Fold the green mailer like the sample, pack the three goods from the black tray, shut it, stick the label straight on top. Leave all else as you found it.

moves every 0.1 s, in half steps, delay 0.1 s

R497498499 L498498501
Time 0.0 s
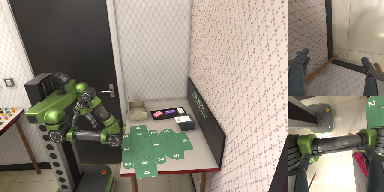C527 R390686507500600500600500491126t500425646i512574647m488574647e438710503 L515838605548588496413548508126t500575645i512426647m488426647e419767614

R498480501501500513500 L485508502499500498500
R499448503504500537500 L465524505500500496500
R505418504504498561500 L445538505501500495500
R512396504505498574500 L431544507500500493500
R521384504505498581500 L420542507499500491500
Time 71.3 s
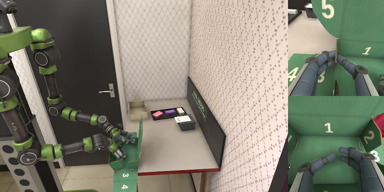C527 R454733484564577499511489401003t500493636i512512641m488512641e342673433 L460729517585553502503500400000t500506644i512493647m488492646e331673546

R485468495473476486500t500486508i500509505m500509505
Rm500503502
hold
hold
L497498499
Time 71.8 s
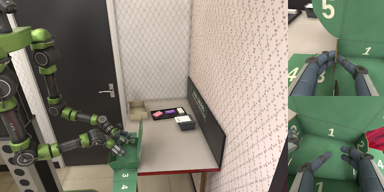C527 R452727484570571497523473406024t500479646i512520647m488520647e339673432 L460729517585553502503500400000t500506644i512493647m488492646e331673546

hold
Lt500477487i500522488m500520489
R497498499
hold
L500500500
R496496500499498498500 L500502500
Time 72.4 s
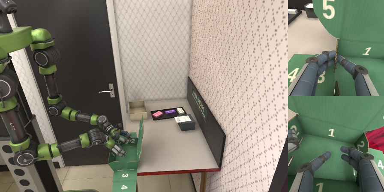C527 R452727484570571497522473406024t500479646i512520647m488520647e339673432 L460729517585553502503500400000t500506645i512493647m488493646e331673546

R493490500495494496500 L501504502
R486478497478480487500
R480466494464464480500
R476460491454452474500
R476460491450448472500
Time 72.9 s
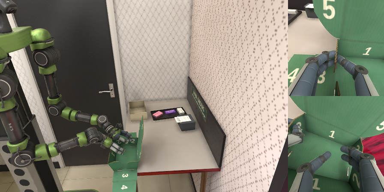C527 R449722483577564498533458415024t500479646i512520647m488520647e337673431 L460729517585553502502500400000t500506645i512493647m488493646e331673546

R476464491450446472500
R476468491450446472500
R477472493451446474500
R477474493451444474500
R478476495452444475500
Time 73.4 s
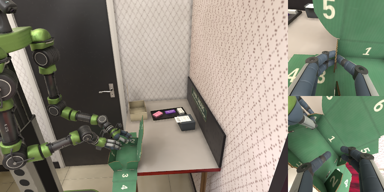C527 R444714482587548511548424456024t500479646i512520647m488520647e329672426 L460729517585553502502500400000t500506645i512493647m488493646e331673546

R478480495452444475500
R480482494452444475500
R480484494450442476500
R481486495452442478500
R482486497452442478500
